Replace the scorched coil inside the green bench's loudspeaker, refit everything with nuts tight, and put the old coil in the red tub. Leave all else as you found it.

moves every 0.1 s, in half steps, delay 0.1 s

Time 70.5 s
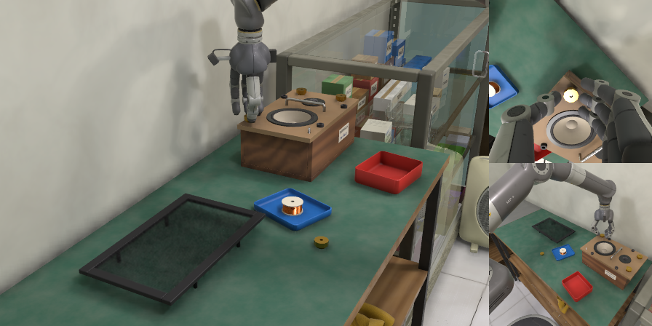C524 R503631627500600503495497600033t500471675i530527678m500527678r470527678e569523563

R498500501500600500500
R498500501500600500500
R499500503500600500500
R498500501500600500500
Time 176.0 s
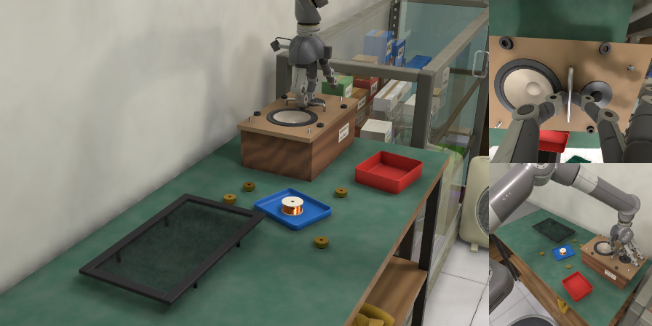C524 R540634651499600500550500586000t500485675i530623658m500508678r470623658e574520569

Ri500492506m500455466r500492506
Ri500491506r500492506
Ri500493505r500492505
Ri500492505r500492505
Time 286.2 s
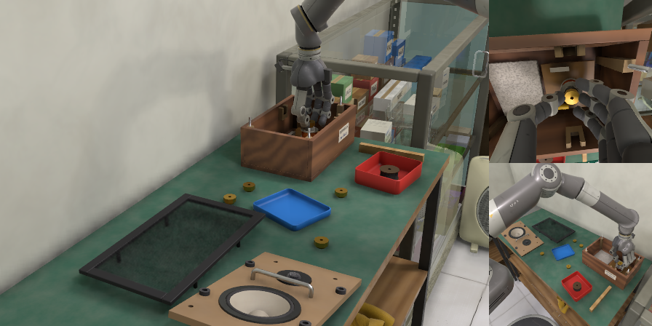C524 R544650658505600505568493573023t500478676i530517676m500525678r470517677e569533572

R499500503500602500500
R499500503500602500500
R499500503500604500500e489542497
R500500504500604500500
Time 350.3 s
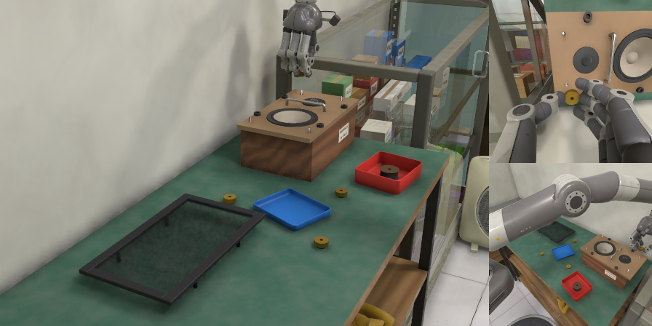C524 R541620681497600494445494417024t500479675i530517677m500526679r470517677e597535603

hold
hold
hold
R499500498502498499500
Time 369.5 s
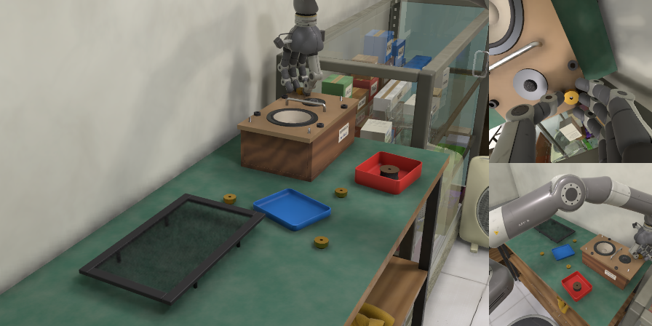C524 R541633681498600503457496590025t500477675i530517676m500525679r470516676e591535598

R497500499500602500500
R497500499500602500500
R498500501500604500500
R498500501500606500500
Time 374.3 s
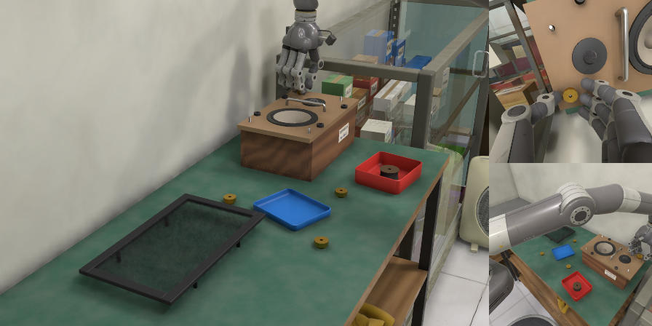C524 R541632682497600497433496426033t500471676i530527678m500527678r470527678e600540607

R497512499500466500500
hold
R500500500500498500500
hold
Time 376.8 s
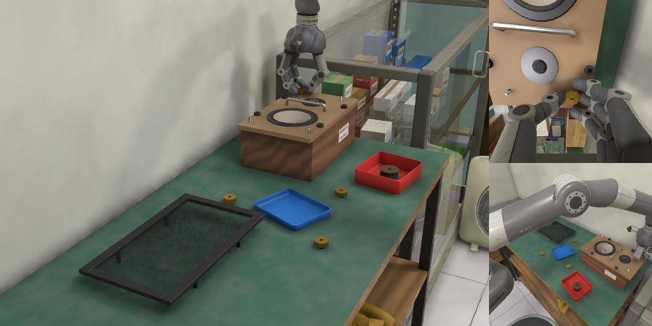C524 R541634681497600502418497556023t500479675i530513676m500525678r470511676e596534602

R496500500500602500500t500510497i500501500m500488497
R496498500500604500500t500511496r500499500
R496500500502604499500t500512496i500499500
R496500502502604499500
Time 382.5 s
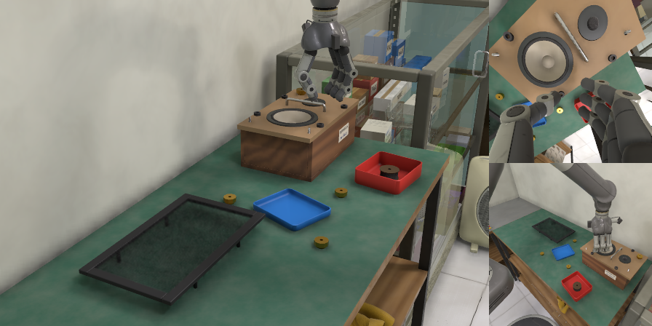C524 R549620623503600502593496537034t500470675i530527678m500528678r470527678e591492557

R515522401499450498500
R516530403498448501500
R515538406498446501500
R513550414499442498500
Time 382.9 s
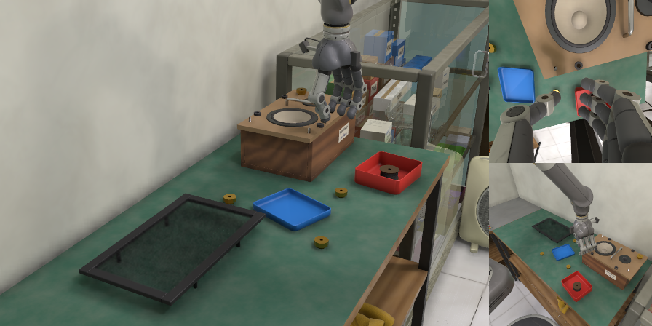C524 R552625601502600503571496570034t500470675i530527678m500528678r470527678e597485549

R511562424499440498500
R510576435499440498500e483518518
R509582450498442501500
R505582468498450501500
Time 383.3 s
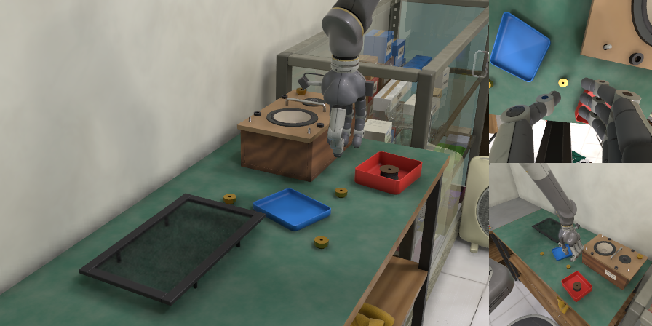C524 R555640585502600504532496595034t500470675i530527678m500528678r470527678e595486549

R503574480498460501500
R501556490500472500500
R501538497501482502500
R500518500501490502500
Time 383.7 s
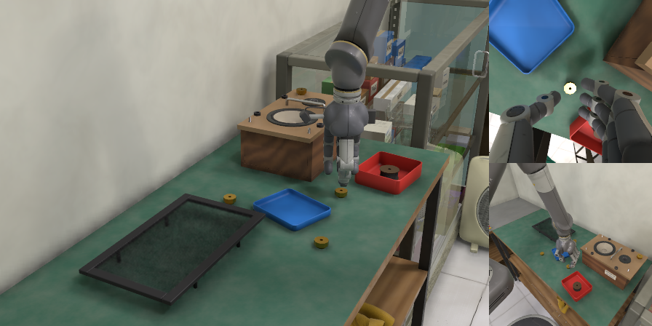C524 R555655581501600504505496600034t500470675i530527678m500527678r470527678e588494555

hold
hold
hold
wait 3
R500522500497504499500
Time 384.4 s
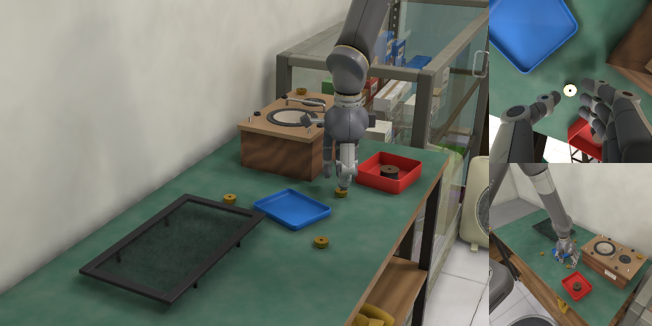C524 R555656581500600504502496600034t500470675i530527678m500527678r470527678e587496557

R501542502
R501542502
R500528500500502500500
R502514499
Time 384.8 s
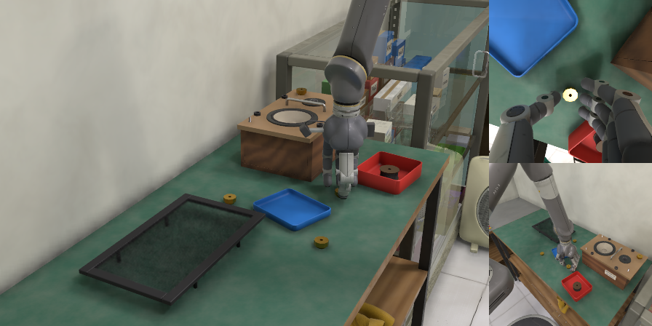C524 R555663582501600503504497600034t500470675i530527678m500527678r470527678e583501560

hold
Rt500500501
hold
Rt500503501i500496500m500496500r500496500
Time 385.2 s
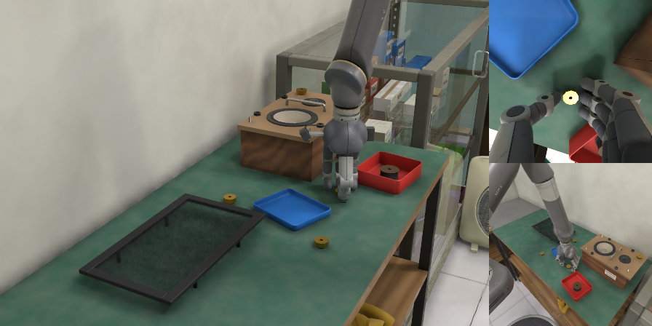C524 R555664581501600503505497600034t500470675i530527678m500527678r470527678e582502560

Rt500510500i500495500m500495500r500490500
Rm500495500r500494500
Rt500506500i500495500m500495500r500495500
Rt500499500i500495500m500499500r500497500
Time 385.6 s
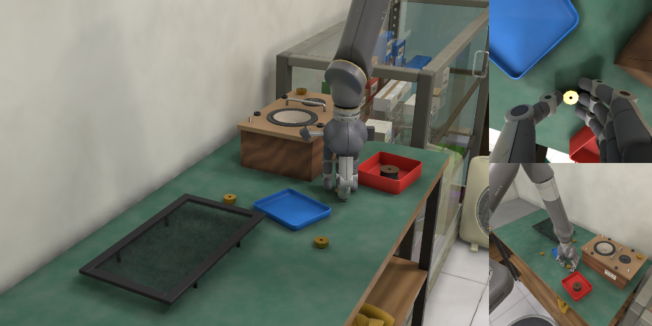C524 R555664581500600502505498600026t500475676i530522678m500524678r470521678e582502561

Rt500502499i500501500r500499500
Rt500506498i500500499m500497498r500499499
Rt500509497i500499499m500495498r500498499
R500500500t500511497i500497499r500497499
R501486502t500509497m500494498
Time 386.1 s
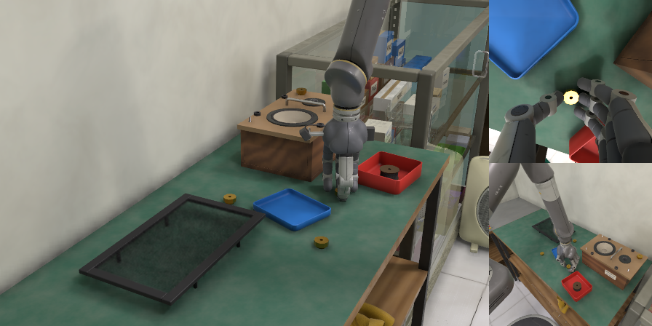C524 R555664581500600502505498600025t500476676i530520677m500524678r470518677e582502561

R500472500t500507498m500493498
R500470500m500490498
R500476500i500499500
R498486501
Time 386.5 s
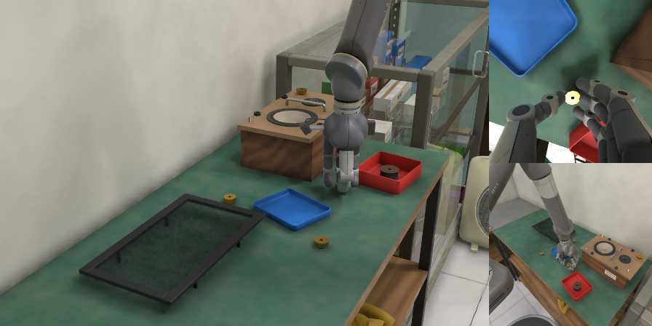C524 R556660581500600503505497600024t500479675i530518677m500526679r470516677e585499559

R500496500
hold
hold
R500464504500476500500
R501426511501450502500
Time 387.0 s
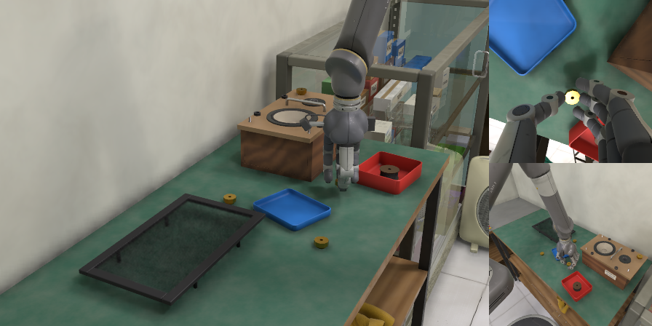C524 R555658581501600503505497600024t500479675i530518677m500526679r470516677e585498558

R505406527501432502500
R508408544500422500500
R508418561500420500500
R509430572500422500500
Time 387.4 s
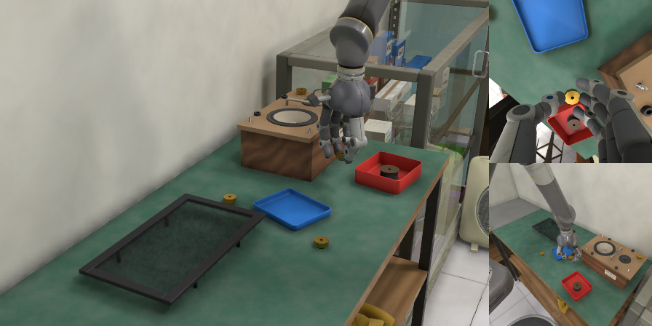C524 R556640587498600503458496591024t500479675i530517677m500526679r470516677e601486559

R512444582500424500500
R512456589500426500500
R512466598500428500500
R515472603501430502500
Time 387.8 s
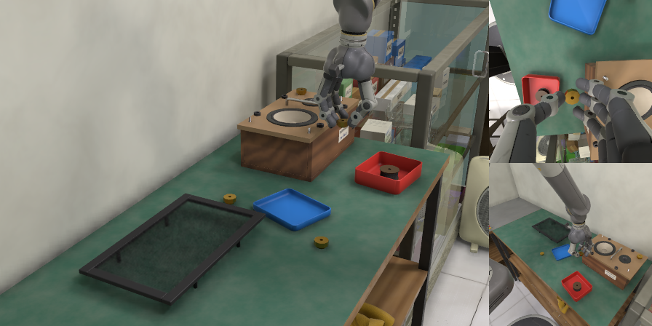C524 R559627604496600502415495552024t500479675i530517677m500526679r470516677e615483568

R516478605501432502500
R514482606500432500500
R512482607500432500500m500489497r500499500
R514484606501432502500e535540565
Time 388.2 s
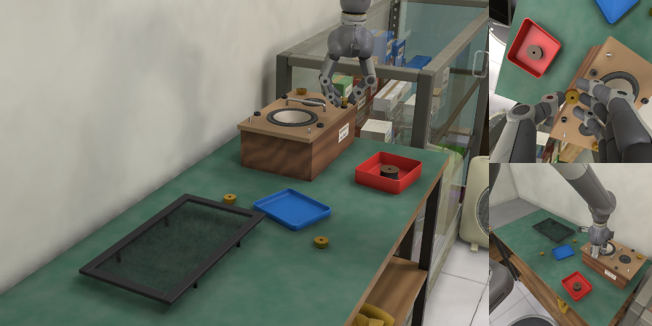C524 R562622627495600500400495502024t500479675i530517677m500526679r470516677e623488581

R517486607501432502500
R515488608501430502500
R511494601501428502500
R511504592501430502500
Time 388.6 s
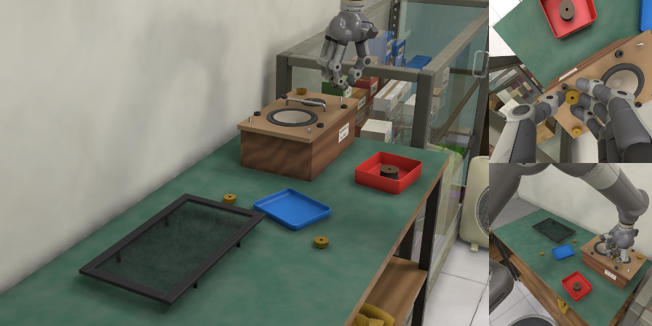C524 R565619651495600497412494452024t500479675i530517677m500526679r470515677e629498595

R509512568500442500500
R506520540500458500500
R501516518501476502500
hold
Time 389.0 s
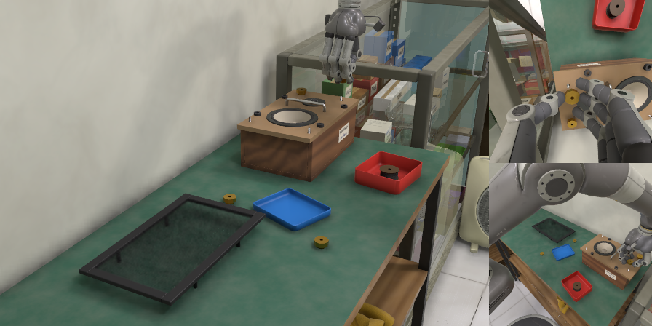C524 R567621666496600494441493420024t500479675i530517677m500526679r470515677e630509605

hold
hold
R499500498502500499500
hold
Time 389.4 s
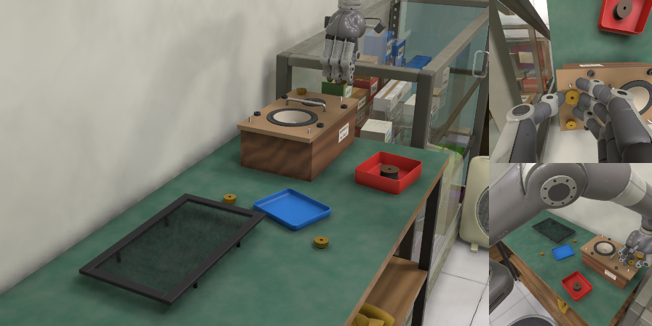C524 R567622667496600494444493417024t500479675i530517677m500526679r470515677e630510606

hold
R500520500
R500538500
R500540500498500501500
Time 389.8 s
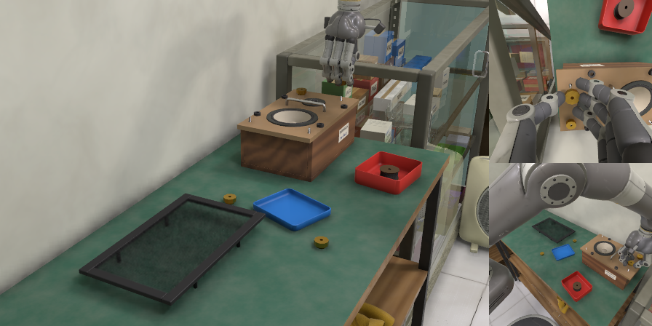C524 R567623667496600495444493417024t500479675i530517677m500526679r470515677e630511606

R499530503
R501520502
R500512500
hold
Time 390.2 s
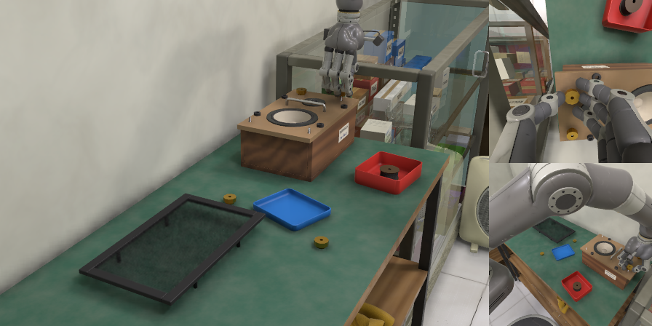C524 R567631667496600494444493417024t500479675i530517677m500526679r470515677e629515608

Rt500505499i500499500m500488496
hold
hold
R500504500
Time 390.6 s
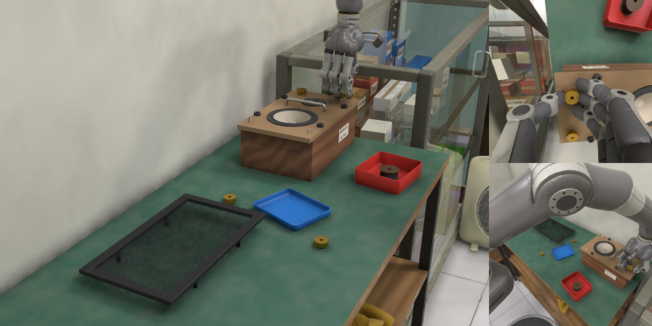C524 R567631667496600494444493417024t500478676i530517677m500525679r470515677e629515608

R502508499502502499500
R502508499502514499500
R502506499500530500500
R502502499500560500500
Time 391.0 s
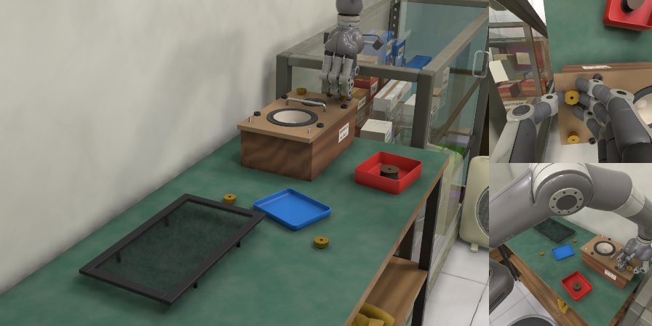C524 R567633667496600495440493420024t500478676i530517677m500525678r470515677e629515608

R504500498500586500500
R503500496500596500500
R503500496500598500500e486480483
R501500497500600500500
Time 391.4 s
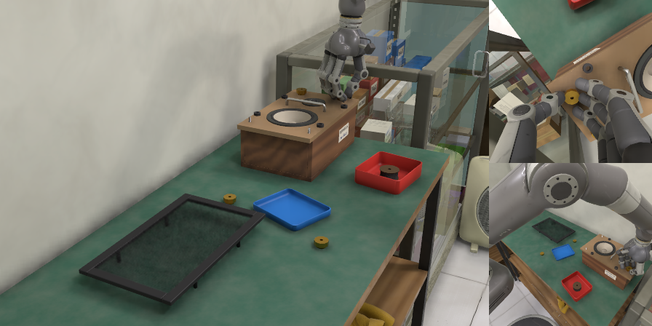C524 R567633667494600498406493465023t500478676i530517677m500525678r470515677e626511605

R500500496500600500500
R500500496500598500500
R500500496500598500500
R497500495500600500500
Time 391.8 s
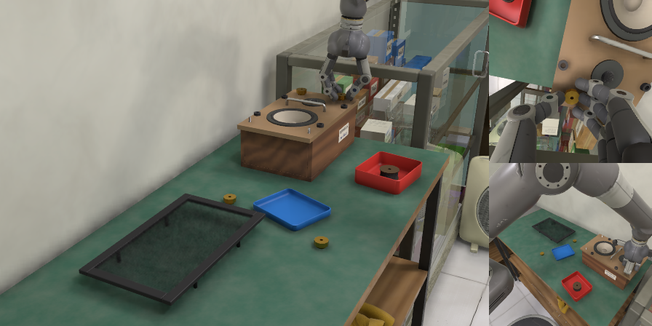C524 R567633666494600503408493539023t500478676i530517677m500525678r470515677e621507600

R497500495500602500500
R496500497500604500500
R496500497500604500500
R496500497500604500500
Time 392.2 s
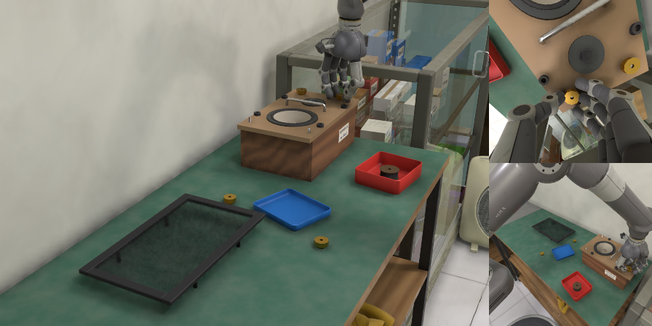C524 R567633666497600506462493592023t500478676i530517677m500525678r470515677e611505594

R495500498500604500500e457508480
R496500500502604499500
R496500500502604499500
R496500500500604500500
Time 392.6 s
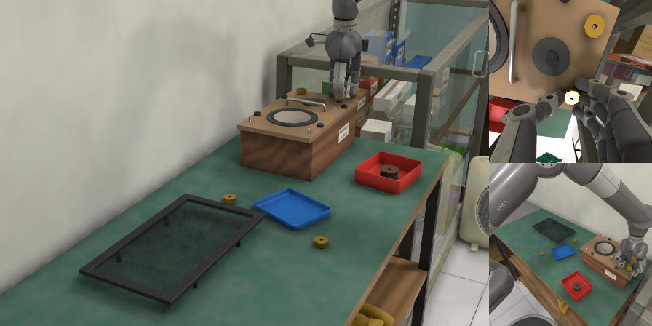C524 R566633665502600506539493592023t500478676i530517677m500525678r470515677e601507589

R496500502500602500500
R496500502500602500500
R497500504500604500500
R497500504500604500500e474528498
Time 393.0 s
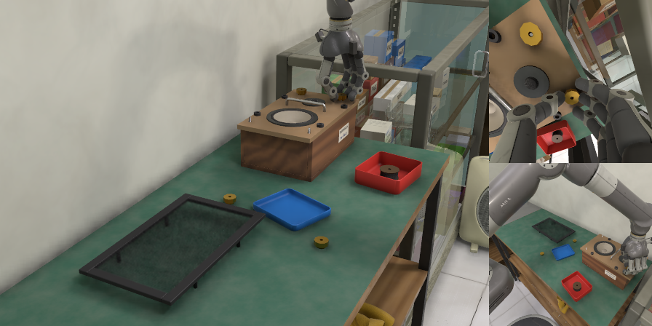C524 R566633666506600503593493537023t500478676i530517677m500525678r470515677e593512586

R498500505500604500500
R500500504500602500500
R500500504502602499500
R502500504499604498500
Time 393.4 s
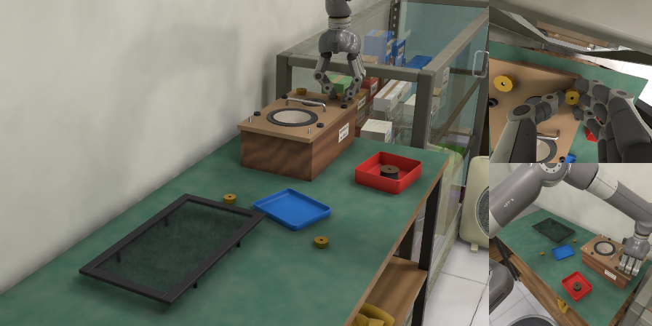C524 R566633667506600497591494459023t500478676i530517677m500525678r470515677e587518585

R502500504500604500500
R502500504500576500500
R501498502500534500500
hold
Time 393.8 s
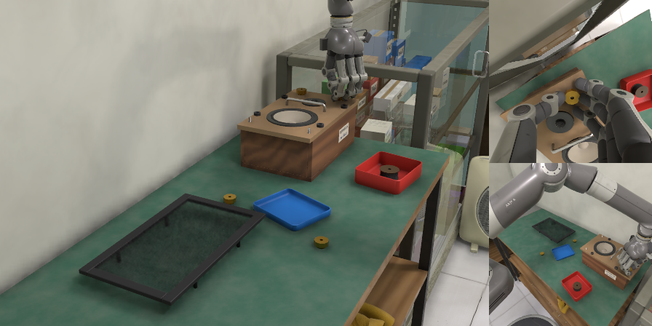C524 R566633667503600494542493410023t500478676i530517677m500525679r470515677e583522584

hold
Rt500504499m500492498
R500496500500496500500t500501500m500498500
R501490497504484503500t500499500i500501500m500501500r500501500
